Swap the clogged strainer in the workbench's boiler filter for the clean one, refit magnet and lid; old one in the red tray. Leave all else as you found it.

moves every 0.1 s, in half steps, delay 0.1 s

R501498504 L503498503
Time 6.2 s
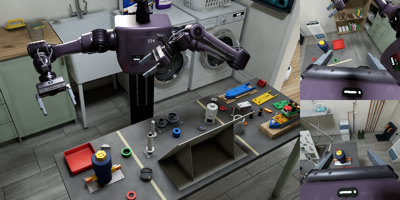C539 R412687468543552427414500449110e366687581 L493678528420557484483504598110e611676553

E508500
E530501
L501500502 E561503
R502498501 E593505
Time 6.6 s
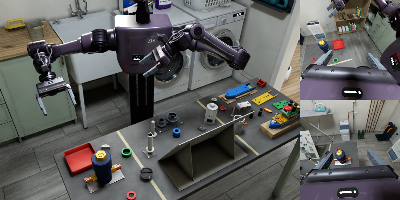C539 R412687468543552427414500449110e366687581 L493678528420557484483504598110e611676553

E620506
E639507
E646507
E642507
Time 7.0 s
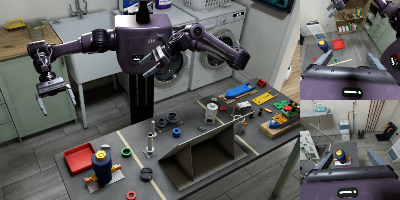C539 R412687467543552427414500449110e366687581 L493678528420557484483504598110e611676553

E627506
E602505
E569503
hold
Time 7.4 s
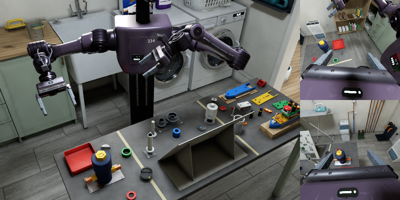C539 R412687467543552427414500449110e366687581 L493678528420557484483504598110e611676553

hold
hold
hold
hold
hold
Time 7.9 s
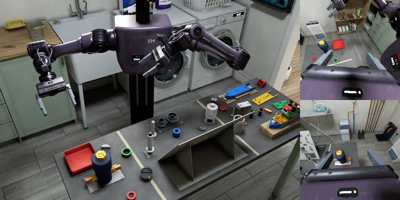C539 R412687467543552427414500449110e366687581 L493678528420557484483504598110e611676552

hold
R503494503 L503496503
R503484503e499484498 L503484503e500486500
R503468503e499468498 L503470503e500472500
R503456503e500456497 L503456503e499462498
R501446504e499450496 L503448503e497454497
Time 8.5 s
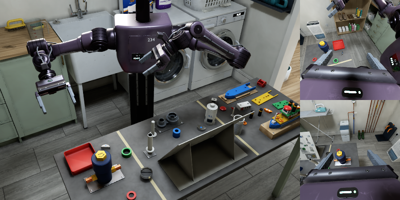C539 R413683467543552427414500449110e366681581 L493673528420557484483504598110e611671552

R501448504e499450496 L503450503e499454498
R503454503e499452498 L503454503e499456498
R503458503e499456498 L501458502e500460500
R503460503e499458498 L501462502e500464500
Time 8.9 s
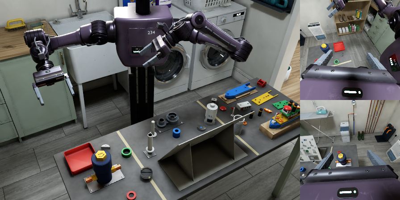C539 R412672468543552427414500449110e366671581 L493662528420557484483504598110e611660552

R501464502e499462498 L503464503e500466500
R501466502e500464500 L501466504e500468500
R503462503e500460500 L501464504e500466500
R503462503e500458500 L503464503e501464502
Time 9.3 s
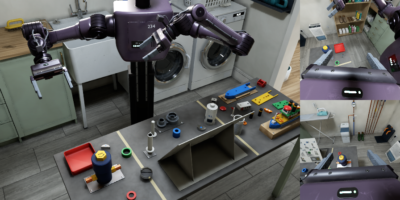C539 R412664467543552427414500449110e366663581 L493655528420557484483504598110e611653552

R503474503e500466503 L503474503e502470506
R503490503 L503490503
hold
hold
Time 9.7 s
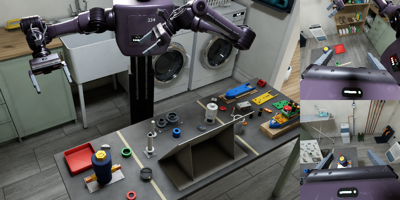C539 R413660468543552427414500449110e366659581 L493650528420557484483504598110e612649553

hold
hold
B500499500
B501494500
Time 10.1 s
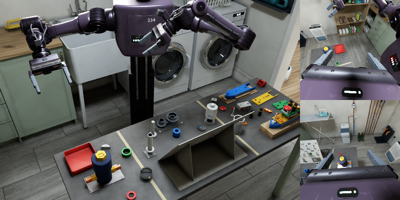C539 R412660467543552427414500449110e366659581 L493650528420557484483504598110e611649553

B504484500
B507473500
B509464500
B510456500
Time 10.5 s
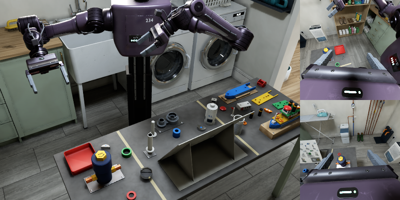C539 R408659466543552426414499449110e360659579 L489650527419557484483504598110e605649550

B511451500
B512447500
B512446499
B512447499
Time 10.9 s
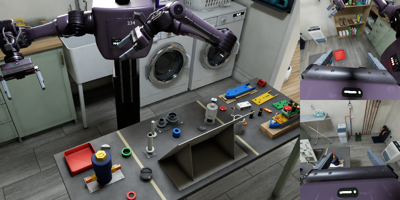C539 R383660457543552427414500449110e333659570 L464650518420557484483504598110e579649541

B511450500
B510455500
B509462500
B507471500
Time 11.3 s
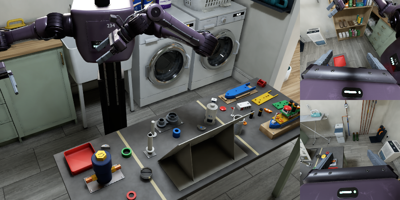C539 R361660450543552427414500449110e314659563 L442650511420558484483504599110e560649535

B505481500
B502491500
hold
hold
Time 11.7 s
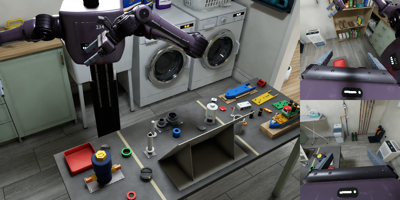C539 R355660447543552427414500449110e308659561 L436650508420558484483504599110e555649534

hold
hold
hold
hold
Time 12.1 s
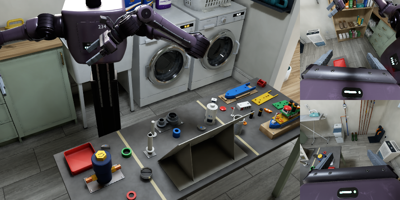C539 R356660448543552427414500449110e309659562 L437650509420557484483504599110e554649533

hold
hold
hold
L506518492500502494460
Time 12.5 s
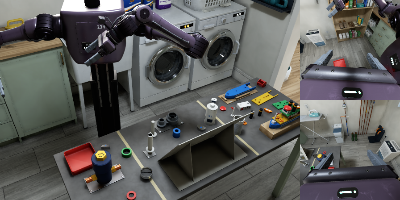C539 R355660448543552427414500449110e309659561 L436650508420558484483504599110e554649533

L506542479501502486460
L509564467502502480460
L511578457501504476500
L514584454501504473500e482486476
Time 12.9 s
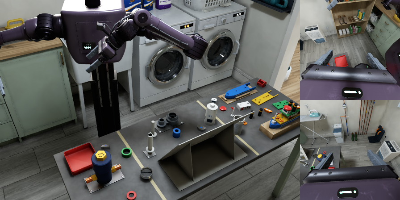C539 R355660448543552427414500449110e309659561 L437661503426566486486504599109e551649528

L515588456502504472460e485470479
L517586455502504472470e481460474
L515586453502504472500e473464465
L515586453502504472500e466472463
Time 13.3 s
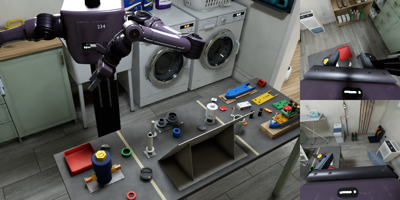C539 R355660448543552427414500449110e309659562 L440681492442581491491505599057e547642523

L515586453502504472500e459478461
L517586452501504470500e452480459
L517584452500504472500e448480460
L517582449500504472500e440486459
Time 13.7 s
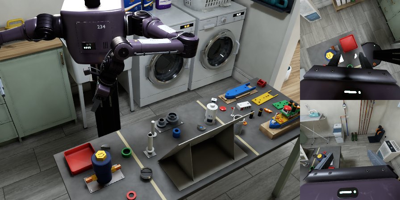C539 R355660448543552427414500449110e309659562 L443700481460592494495504600057e536638514

L517578446502504472500e428482458
L518574441504504471500e418476459
L519564432502504472500e411480462
L519552429502504472500e402480467
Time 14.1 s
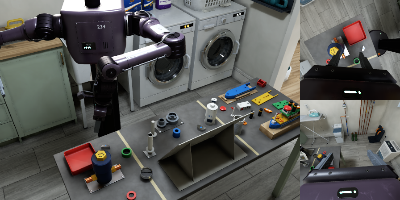C539 R355660448543552427414500449110e309659562 L447717467481598498500502600057e519633506

L519540432502504475500e396490472
L515524443502504480500e415496483
L510516463500502487500e437504490
L509506482499500493500e465504496
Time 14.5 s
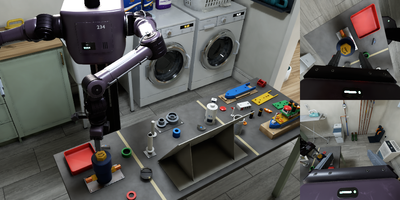C539 R355660447543552427414500449110e309660562 L450726453498600500503500600057e502632502

Le485508497
L503498503
hold
L500502503
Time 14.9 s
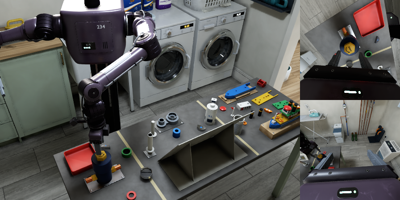C539 R355660448543552427414500449110e309659562 L451726451500600500503500600057e500633501

L501516502
L501532502500498500500
L503540500500496500500
R503498503 L503540500
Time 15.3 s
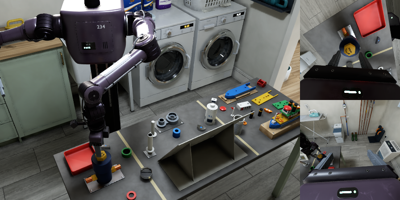C539 R355660448543552427414500449110e309659562 L450731451500600500502500600057e499636501

L501536502
L501528504
L503514503
hold
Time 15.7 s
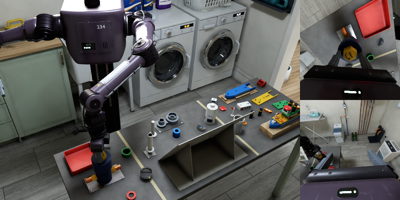C539 R355660448543552427414500449110e309659562 L450738451500600500501500600057e498640501

hold
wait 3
L502498506
hold
L504496505
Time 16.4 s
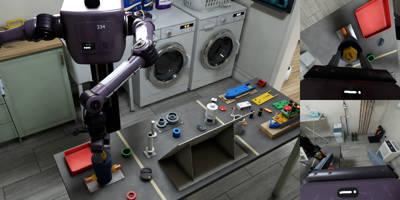C539 R355660448543552427414500449110e309659562 L450739451500600500501500600057e498640501

hold
hold
L501500502498500501460
L501500502498500501460
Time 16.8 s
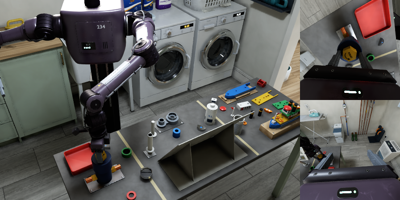C539 R355660448543552427414500449110e309659562 L451738451500600500501500600057e498640501

L503498503500500500460
hold
hold
L501500504500500500460
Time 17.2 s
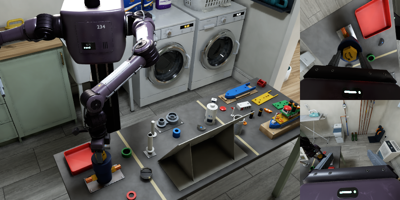C539 R355660448543552427414500449110e309659562 L451738451500600500501500600042e499640501

L502500506500500500490
L502500506500500500490
L502500506500492500490
L502498506500456500500
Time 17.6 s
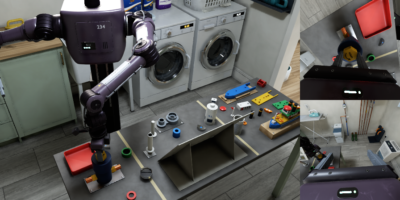C539 R355660448543552427414500449110e309659562 L451738451500600500500500600040e499640501

L502498506501418502500
L501498504501400502500e496514501
L501498504501396502500
L503498503501398502500e493506498
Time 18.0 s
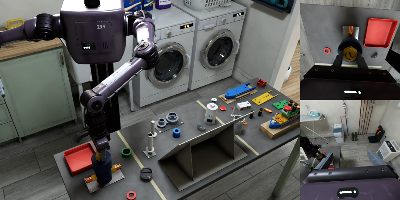C539 R355660448543552427414500449110e309659562 L451738451500600500436500577040e500643501

L503496503501398502500e494500500
L503496503501398502500e496502501
L504496502501398502500e492498496
L504496502501400502500
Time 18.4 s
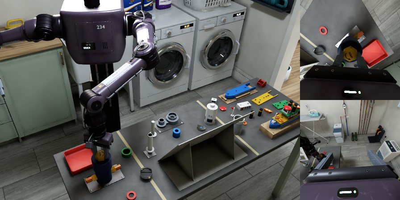C539 R355660448543552427414500449110e309659562 L450738451500600500402501521040e500643501

L504496502501398502500e493504498
L506496500501398502500e493498501
L506494500500400500500e492496499
L506494500500398500500e492498499
